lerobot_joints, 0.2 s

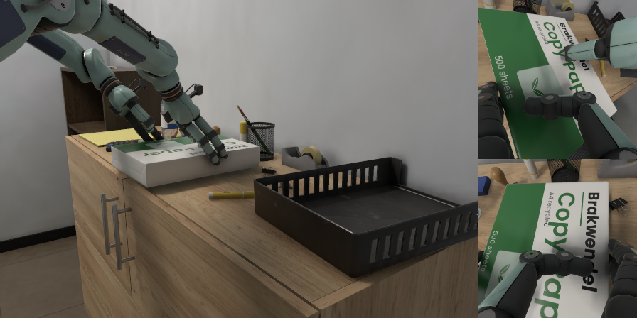R joints -46 71 -29 55 -8 42 115, 794 201 80, 52 16 -84, 1 -98 -19, 43, tips 0 33 126, 15 98 172, -15 98 171. L joints 31 35 18 92 12 44 21, 717 282 104, 43 -58 -70, -41 -81 42, 56, tips 0 -33 130, 15 -112 167, -15 -111 167. Torso joints 533. Camera 162 -713 325, 63 73 -25, 76 -65 0
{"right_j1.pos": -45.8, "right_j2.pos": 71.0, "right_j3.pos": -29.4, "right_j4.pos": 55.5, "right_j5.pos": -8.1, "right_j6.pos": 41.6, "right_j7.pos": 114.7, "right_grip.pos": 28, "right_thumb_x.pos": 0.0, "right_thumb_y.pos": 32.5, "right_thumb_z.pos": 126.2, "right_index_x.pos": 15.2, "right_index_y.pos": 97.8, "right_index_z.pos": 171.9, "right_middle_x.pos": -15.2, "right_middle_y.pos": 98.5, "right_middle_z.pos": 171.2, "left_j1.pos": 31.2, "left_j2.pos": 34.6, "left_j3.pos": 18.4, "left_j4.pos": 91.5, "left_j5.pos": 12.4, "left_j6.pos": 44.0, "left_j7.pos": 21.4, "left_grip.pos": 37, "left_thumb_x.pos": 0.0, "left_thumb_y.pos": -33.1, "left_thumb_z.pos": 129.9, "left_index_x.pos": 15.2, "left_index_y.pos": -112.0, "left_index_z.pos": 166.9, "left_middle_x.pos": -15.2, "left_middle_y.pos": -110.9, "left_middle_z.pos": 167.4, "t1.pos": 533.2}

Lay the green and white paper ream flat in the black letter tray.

{"right_j1.pos": -48.0, "right_j2.pos": 70.3, "right_j3.pos": -30.5, "right_j4.pos": 54.7, "right_j5.pos": -8.8, "right_j6.pos": 44.2, "right_j7.pos": 115.5, "right_grip.pos": 18, "right_thumb_x.pos": 0.0, "right_thumb_y.pos": 32.5, "right_thumb_z.pos": 126.1, "right_index_x.pos": 15.2, "right_index_y.pos": 76.1, "right_index_z.pos": 179.5, "right_middle_x.pos": -15.2, "right_middle_y.pos": 75.6, "right_middle_z.pos": 179.1, "left_j1.pos": 30.8, "left_j2.pos": 33.9, "left_j3.pos": 19.9, "left_j4.pos": 90.9, "left_j5.pos": 11.4, "left_j6.pos": 47.5, "left_j7.pos": 19.4, "left_grip.pos": 27, "left_thumb_x.pos": 0.0, "left_thumb_y.pos": -33.1, "left_thumb_z.pos": 129.7, "left_index_x.pos": 15.2, "left_index_y.pos": -87.3, "left_index_z.pos": 179.9, "left_middle_x.pos": -15.2, "left_middle_y.pos": -87.2, "left_middle_z.pos": 179.6, "t1.pos": 534.2}
